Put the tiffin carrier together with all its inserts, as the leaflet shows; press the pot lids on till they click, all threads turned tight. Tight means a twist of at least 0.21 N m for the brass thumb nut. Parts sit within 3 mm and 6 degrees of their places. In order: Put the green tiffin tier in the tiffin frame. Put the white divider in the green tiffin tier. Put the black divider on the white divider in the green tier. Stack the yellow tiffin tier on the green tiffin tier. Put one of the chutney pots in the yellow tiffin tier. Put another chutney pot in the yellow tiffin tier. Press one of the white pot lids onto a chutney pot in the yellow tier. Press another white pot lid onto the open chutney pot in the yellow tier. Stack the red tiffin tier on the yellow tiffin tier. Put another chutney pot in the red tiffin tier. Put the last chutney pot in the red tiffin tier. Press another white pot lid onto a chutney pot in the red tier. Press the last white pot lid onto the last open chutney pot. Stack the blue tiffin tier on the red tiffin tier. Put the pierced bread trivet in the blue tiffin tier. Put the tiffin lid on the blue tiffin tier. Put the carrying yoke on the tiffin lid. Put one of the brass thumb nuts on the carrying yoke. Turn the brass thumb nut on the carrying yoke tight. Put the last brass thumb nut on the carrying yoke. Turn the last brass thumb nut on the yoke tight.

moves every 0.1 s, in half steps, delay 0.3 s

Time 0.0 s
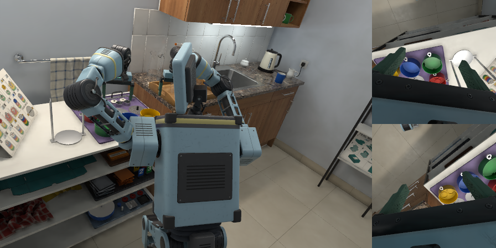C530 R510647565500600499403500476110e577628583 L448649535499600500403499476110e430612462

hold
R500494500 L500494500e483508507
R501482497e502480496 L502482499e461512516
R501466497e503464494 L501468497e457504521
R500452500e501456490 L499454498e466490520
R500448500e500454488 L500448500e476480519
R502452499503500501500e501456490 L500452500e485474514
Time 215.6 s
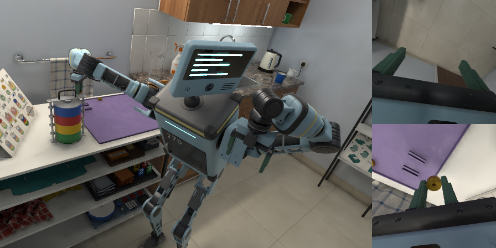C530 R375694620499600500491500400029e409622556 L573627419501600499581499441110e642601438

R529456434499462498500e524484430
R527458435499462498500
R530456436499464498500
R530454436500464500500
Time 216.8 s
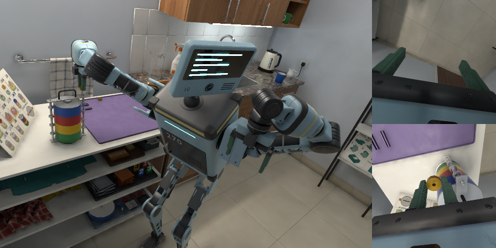C530 R393664577500600500569500427029e431605513 L573627419501600499581499441110e642601437

R511508472500484500500
R504528491
R500524500
hold
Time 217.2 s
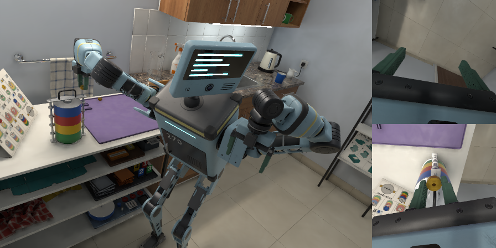C530 R398658565500600500583500445029e441604503 L573627419500600499581499441110e642601438

hold
hold
R498502501
R499506503500498500500
R499508503
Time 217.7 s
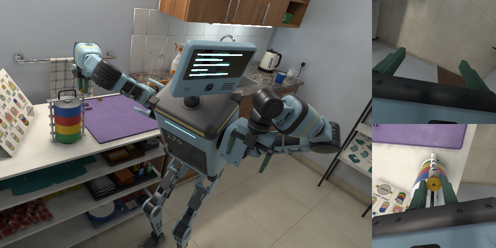C530 R399662565500600500583500445029e441606501 L573627419500600499581499441110e642601438

R501510502
R500510500
R500508500
R500508500
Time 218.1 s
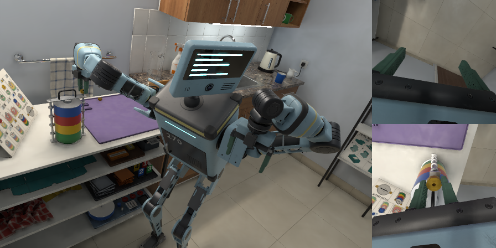C530 R398663566500600500584500446029e440606501 L573627419500600499581499441110e642601437

R500510500
R500510500
R500508500
R501508502
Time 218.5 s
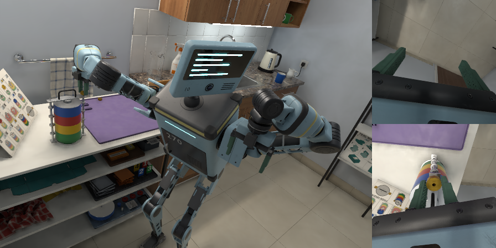C530 R399666566500600500584500446029e440607501 L573627419500600499581499441110e642601437

R500500500
hold
hold
hold
hold
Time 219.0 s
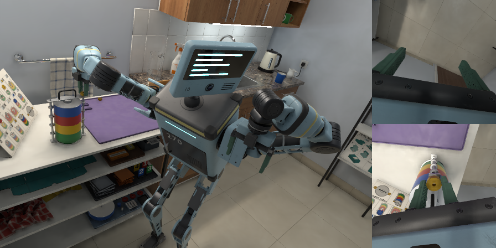C530 R399666565500600500584500446029e440608501 L573627419500600499581499441110e642601437

hold
R501500502500546500500
R501500502500590500500
R501500502500604500500
R501500502500608500500e482538492
R501500502500608500500
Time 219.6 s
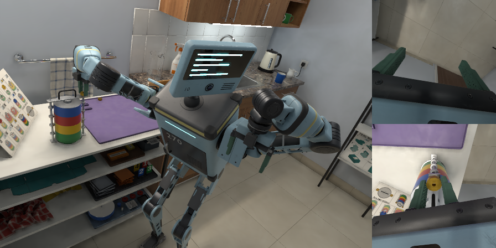C530 R399666565500600500569500428029e438612499 L573627419500600499581499441110e642601438

R500500500500608500500
R500500500499608498500
R500500500500608500500
R500500500500606500500e484536500
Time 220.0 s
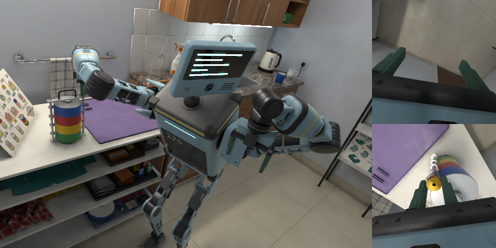C530 R399666565500600500506500400029e435618498 L573627419500600499581499441110e642601438

R500500500500606500500
R500500500500606500500
R500500500500604500500e497508499
R500500500500602500500e503494498
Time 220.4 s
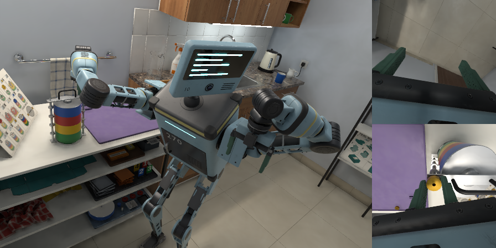C530 R399666565500600500432500427029e431627498 L573627419500600499581499441110e642601437

R500500500500602500500e500500500
R500500500500602500500e500500500
R500500500500602500500e499506498
R500500500500602500500e502498499
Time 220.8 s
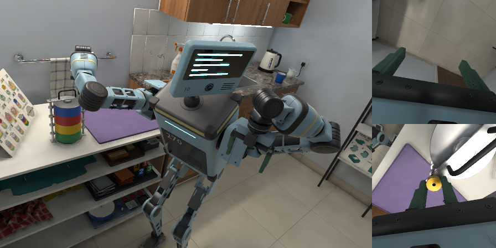C530 R399666565500600500400500497029e429631498 L573627419500600499581499441110e642601438

R498500501500602500500e498502501
R498500501500602500500e502496499
R498500501500602500500e502496499
R498500501500602500500e498502501
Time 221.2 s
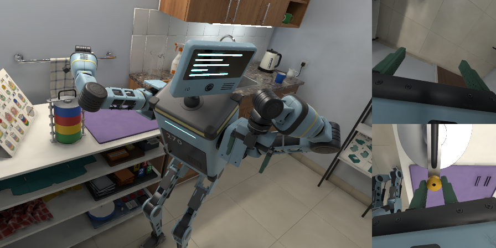C530 R399666565500600500426500568029e429631498 L573627419501600499581499441110e642601437

R498500501500602500500e502496499
R498500501500602500500
R498500501500604500500
R498500501500566500510e497508502
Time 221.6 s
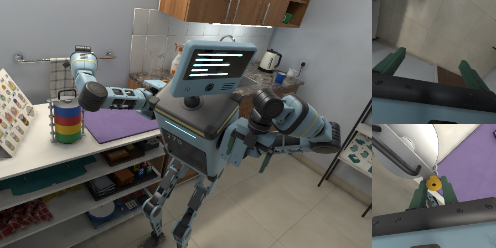C530 R399666565500600500504500600029e429631498 L573627419500600499581499441110e642601437

R500500500500480500508e512470497
R500500500500416500500
R500500500500392500500
R500500500500388500500e518460499
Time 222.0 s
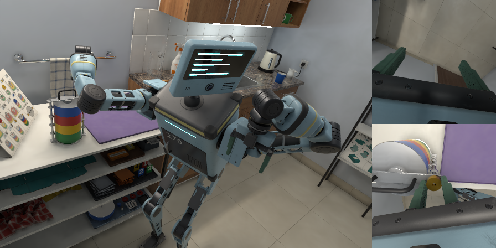C530 R399666566500600500558500582029e428634498 L573627419500600499581499441110e642601437

R500500500500390500500
R502500499500390500500e518458503
R500500500500390500500
R500500500501390502500e520456507
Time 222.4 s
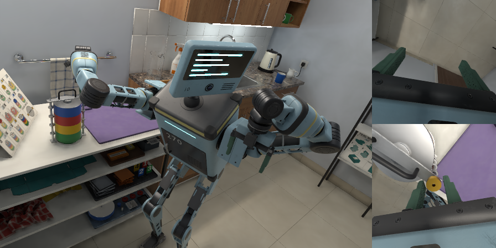C530 R398667566500600500489500599037e431625498 L573627419500600499581499441110e642601438

R500500500500388500500
R500498500500390500500e521456511
R500500500500390500500
R500500500500390500500e521456516
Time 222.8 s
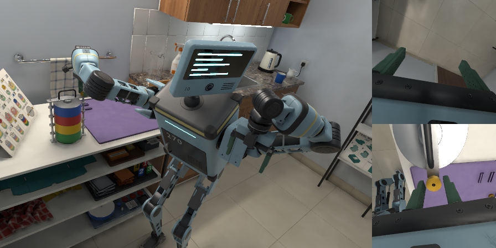C530 R398667566500600500419500559037e436616498 L573627419501600499581499441110e642601437

R500500500500392500500
R500498500500390500500e524452521
R500500500500390500500
R500500500500390500500e525452530
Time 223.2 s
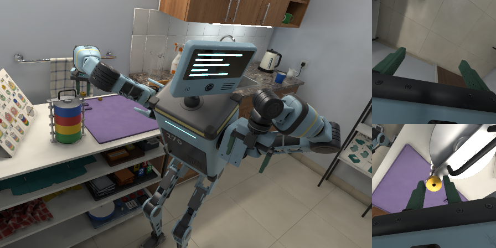C530 R399667566500600500402500479037e440607501 L573627419500600499581499441110e642601437

R500500500500390500500
R500498500500392500500
R500498500500394500500e509484511
R500500500500398500500e501498502
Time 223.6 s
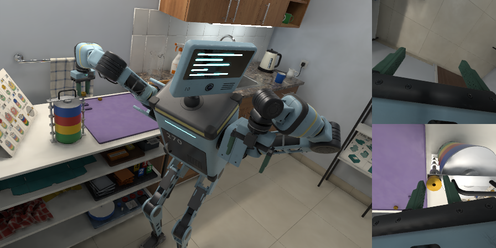C530 R399667565500600500450500414037e445597506 L573627419500600499581499441110e642601437

R500500500500400500500e502496503
R500500500500400500500e503498501
R501500502500400500500e499504494
R500500500500402500500e500502496
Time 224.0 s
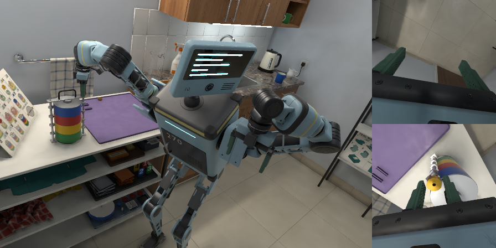C530 R399666565500600500527500404037e448592510 L573627419500600499581499441110e642601438

R500500500500402500500e504496502
R500500500500402500463e503498501
R500500500500454500500e490520483
R500500500500540500500
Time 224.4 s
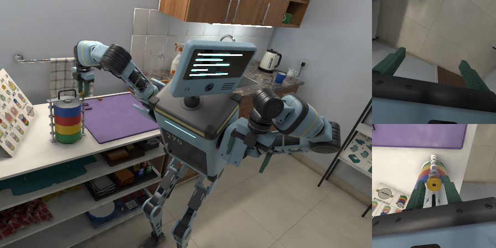C530 R399666565500600500590500457037e448591510 L573627419500600499581499441110e642601437

R500502500500594500500
R500502500500610500500
R500502500500610500500e478546474
R500502500502612499500
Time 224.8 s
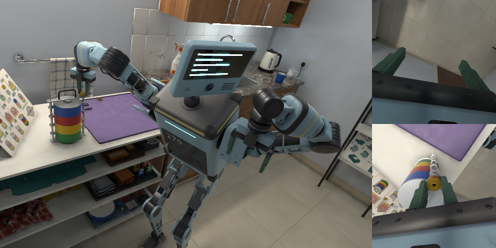C530 R399666565500600500596500473028e446596507 L573627419500600499581499441110e642601438

R500502500502612499500
R500502500500610500500e478544487
R500502500500610500500
R500502500500610500500
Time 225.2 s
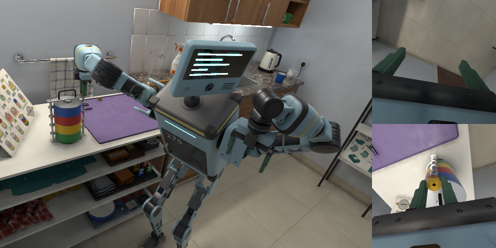C530 R399666565500600500545500411028e440606501 L573627419500600499581499441110e642601438

R500502500500610500500e482540492
R500502500500610500500
R500502500500610500500
R500502500500610500500e483538499
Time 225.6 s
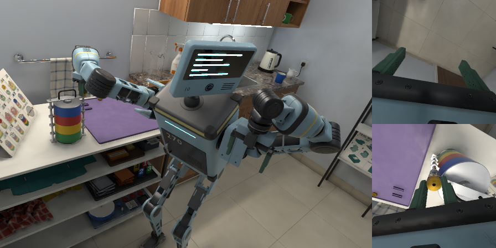C530 R399666565500600500463500407028e436616498 L573627419500600499581499441110e642601438

R500502500500610500500
R500502500500610500500
R500502500500610500500
R501502502500610500500e484536505
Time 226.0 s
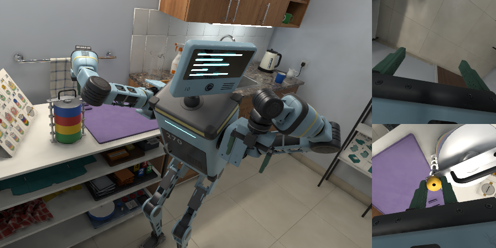C530 R399666565500600499403500474028e431627498 L573627419500600499581499441110e642601437

R501502502500610500500
R501502502500606500500e494516501
R501502502500606500500e502498499
R500502500500606500500e503492498
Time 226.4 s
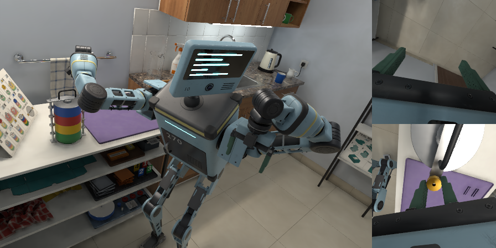C530 R399666565500600499416500554028e427635498 L573627419500600499581499441110e642601437

R500502500500604500500
R500502500499604498500e501500497
R501502502499606498500e500498500
R500502500500608500500
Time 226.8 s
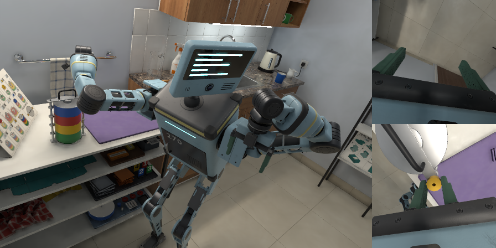C530 R398667565499600500471500596028e428635498 L573627419500600499581499441110e642601438

R500502500500594500500e490524506
R500502500500550500500
R500502500500514500500
hold
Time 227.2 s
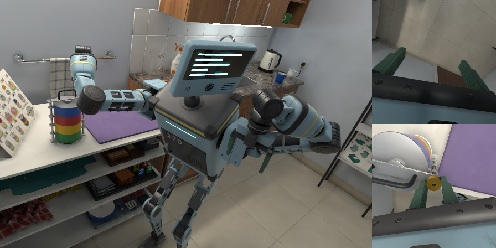C530 R398667566500600500548500587028e427637499 L573627419500600499581499441110e642601437

hold
R500502500500452500510e510470494
R500502500500406500509
R500502500500388500500e519456493
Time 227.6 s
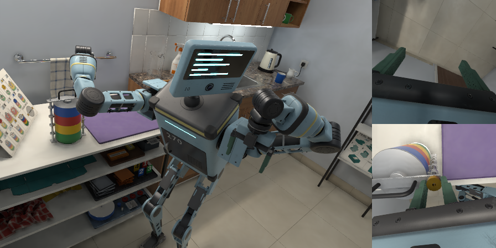C530 R398667566500600500567500574028e426638499 L573627419500600499581499441110e642601437

R500500500500390500500
R500498500500390500500
R500498500500390500500e516460500
R500500500500390500500
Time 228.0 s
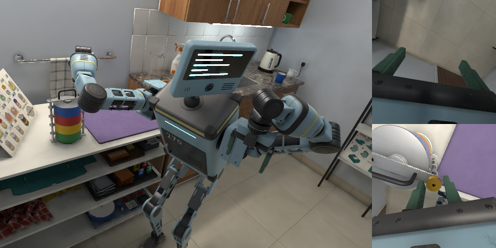C530 R399667566500600500518500598037e429631498 L573627419500600499581499441110e642601437

R500500500500390500500
R500500500500390500500e520460502
R500498500501390502500
R500500500500390500500e520458507
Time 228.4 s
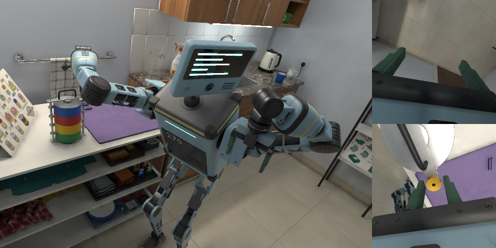C530 R399667566500600499431500572037e433621498 L573627419500600499581499441110e642601437

R500500500500392500500
R500500500500390500500e522454513
R500500500500390500500
R500498500500390500500e522454517
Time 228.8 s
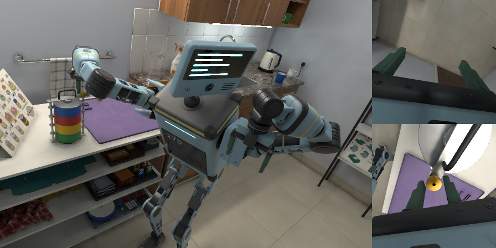C530 R399667565500600499400500508037e436614499 L573627419500600499581499441110e642601438

R500498500500388500500
R500500500500388500500e525454522
R500500500500390500500
R500498500500392500500e525454530
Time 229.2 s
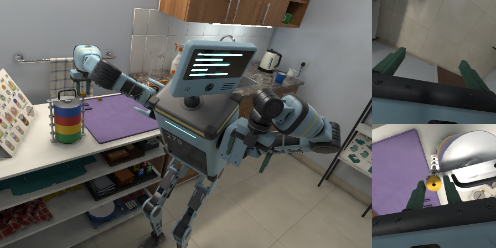C530 R399667566500600499427500432037e441604502 L573627419500600499581499441110e642601437

R500500500500392500500
R500500500500392500500e515476517
R501500502500398500500e503498501
R500500500500400500500e501500497
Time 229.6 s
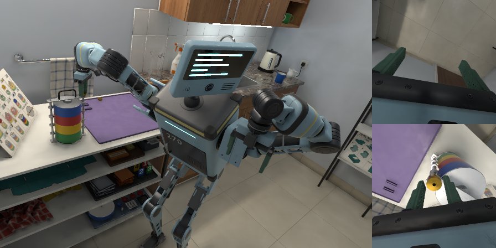C530 R399667565501600500501500400037e446595508 L573627419500600499581499441110e642601437

R500500500500400500500e501500497
R500500500500400500500e503498501
R502500499500400500500e505494504
R500500500500438500463e497510490
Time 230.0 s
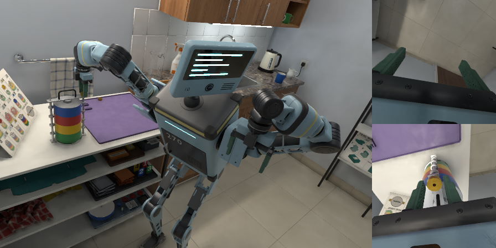C530 R399667566501600500572500430037e448592510 L573627419500600499581499441110e642601438

R501500502500520500500e467566452
R500502500500582500500e450598439
R499502498500602500500
R499502498500606500500
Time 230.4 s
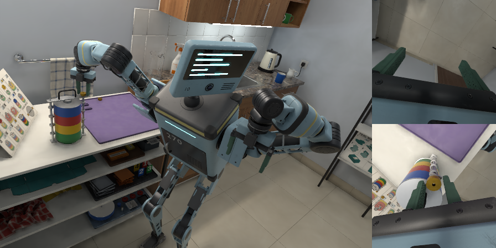C530 R399667566500600500599500488030e448592510 L573627419500600499581499441110e642601437

R499502498500608500500
R497502499500608500500
R497502499500604500500e486530492
R497502499500600500500
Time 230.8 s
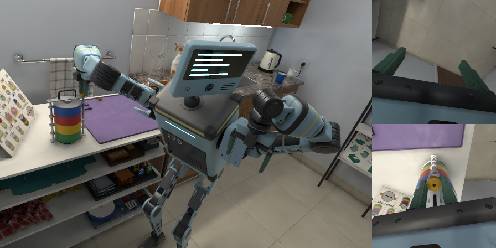C530 R399667566500600500570499429028e439608501 L573627419500600499581499441110e642601437

R498502501501602502500e487530494
R498502501501604502500
R498502501500608500500
R498502501500606500500
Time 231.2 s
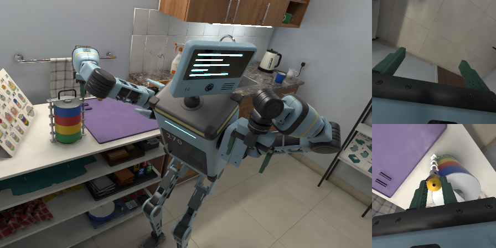C530 R399667565501600499499499400028e435616499 L573627419500600499581499441110e642601437

R498502501500604500500e486534499
R498502501500606500500
R498502501500604500500e496510500
R498502501500606500500e498502501
